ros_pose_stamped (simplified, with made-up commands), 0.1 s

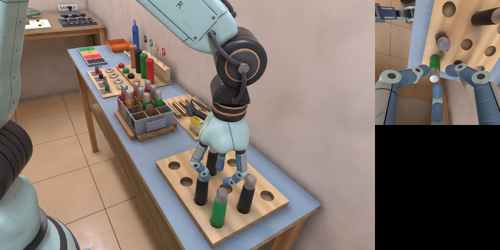R 263 -275 135, 1 1 -100, 79 -61 0, 31, tips 0 -23 146, 20 12 146, -20 12 146. Base. Camera -93 -438 518, 68 47 -57, 60 -80 5
pose: {position: {x: 0.2634, y: -0.2747, z: 0.1351}, orientation: {x: -0.898, y: -0.441, z: -0.005, w: 0.003}}
gripper: {position: 0.0306}
thumb: {thumb_x: 0.0000, thumb_y: -0.0235, thumb_z: 0.1461}
index: {index_x: 0.0199, index_y: 0.0120, index_z: 0.1462}
middle: {middle_x: -0.0201, middle_y: 0.0117, middle_z: 0.1463}
base: {forward: 0.0000, left: 0.0000, turn_left: 0.000}

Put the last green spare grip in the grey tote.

pose: {position: {x: 0.2537, y: -0.2945, z: 0.1291}, orientation: {x: -0.898, y: -0.441, z: -0.001, w: 0.000}}
thumb: {thumb_x: 0.0000, thumb_y: -0.0228, thumb_z: 0.1461}
index: {index_x: 0.0198, index_y: 0.0114, index_z: 0.1461}
middle: {middle_x: -0.0197, middle_y: 0.0119, middle_z: 0.1462}
base: {forward: 0.0001, left: 0.0000, turn_left: 0.000}
